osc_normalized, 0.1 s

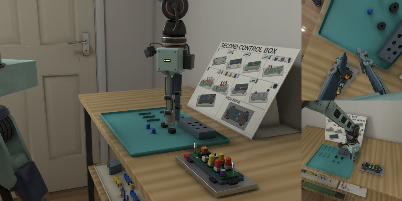R 535 139 98, 1 0 -100, 13 99 0, 30. Base. Camera 708 -655 338, -28 93 -24, 96 29 0

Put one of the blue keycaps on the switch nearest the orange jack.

[-0.100, 0.110, -0.022, 0.000, 0.000, 0.000, 0.57, 0.000, 0.000, 0.000]
